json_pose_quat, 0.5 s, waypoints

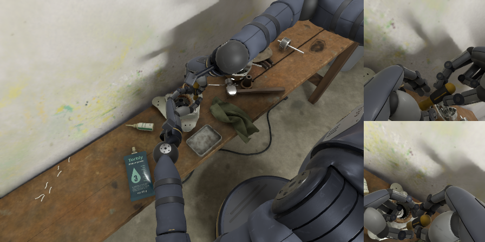R 488 63 192, 0 2 -100, 99 -12 0, 14, tips 15 32 124, 24 60 125, 6 62 125, -10 42 56, -22 41 51. L 493 68 149, -3 -100 -8, -100 3 0, 29, tips 15 -25 125, 23 -69 125, 7 -69 125, -10 -40 66, -22 -39 60. Base. Camera 137 405 783, 41 -33 -85, -66 -75 -3
{"right": {"position": [0.488, 0.063, 0.192], "rotation": [0.005, -0.748, -0.663, -0.006], "gripper": 0.014, "thumb": [0.015, 0.032, 0.124], "index": [0.024, 0.060, 0.125], "middle": [0.006, 0.062, 0.125], "ring": [-0.010, 0.042, 0.056], "little": [-0.022, 0.041, 0.051]}, "left": {"position": [0.493, 0.068, 0.149], "rotation": [0.488, 0.511, -0.526, 0.473], "gripper": 0.029, "thumb": [0.015, -0.025, 0.125], "index": [0.023, -0.069, 0.125], "middle": [0.007, -0.069, 0.125], "ring": [-0.010, -0.040, 0.066], "little": [-0.022, -0.039, 0.060]}, "base": [0.000, 0.000, 0.000]}

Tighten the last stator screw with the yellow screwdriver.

{"right": {"position": [0.490, 0.063, 0.192], "rotation": [-0.001, -0.919, -0.393, -0.003], "gripper": 0.000, "thumb": [0.016, 0.042, 0.122], "index": [0.023, 0.054, 0.123], "middle": [0.006, 0.057, 0.123], "ring": [-0.011, 0.042, 0.056], "little": [-0.021, 0.041, 0.051]}, "left": {"rotation": [0.488, 0.511, -0.527, 0.473], "gripper": 0.030, "thumb": [0.015, -0.024, 0.124], "middle": [0.007, -0.070, 0.125], "little": [-0.021, -0.039, 0.060]}}
